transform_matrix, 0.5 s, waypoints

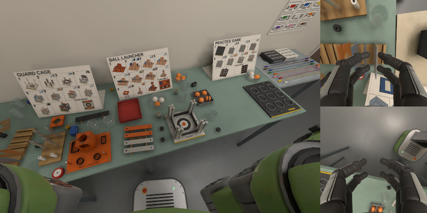R 228 -612 191, 0 0 -100, -47 88 0, 29, tips 19 -23 146, 18 23 147, -18 23 147, -18 -23 147. L 234 759 139, 0 0 -100, -100 -6 0, 17, tips 19 17 146, 18 -16 146, -18 -16 146, -18 16 146. Base. Camera 104 -4 729, 58 -4 -81, -6 -100 0
right matrix: -0.883 -0.469 -0.001 0.228 -0.469 0.883 0.000 -0.612 0.001 0.001 -1.000 0.191; gripper: 0.029; thumb: 0.019 -0.023 0.146; index: 0.018 0.023 0.147; middle: -0.018 0.023 0.147; ring: -0.018 -0.023 0.147
left matrix: 0.064 -0.998 -0.005 0.234 -0.998 -0.064 -0.005 0.759 0.004 0.005 -1.000 0.139; gripper: 0.017; thumb: 0.019 0.017 0.146; index: 0.018 -0.016 0.146; middle: -0.018 -0.016 0.146; ring: -0.018 0.016 0.146
base: 0.000 0.000 0.000

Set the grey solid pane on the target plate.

right matrix: -0.883 -0.469 -0.001 0.228 -0.469 0.883 0.001 -0.612 0.001 0.002 -1.000 0.191; gripper: 0.030; thumb: 0.018 -0.023 0.147; middle: -0.018 0.023 0.146
left matrix: 0.079 -0.997 0.003 0.223 -0.997 -0.079 -0.001 0.771 0.001 -0.003 -1.000 0.102; ring: -0.018 0.017 0.146
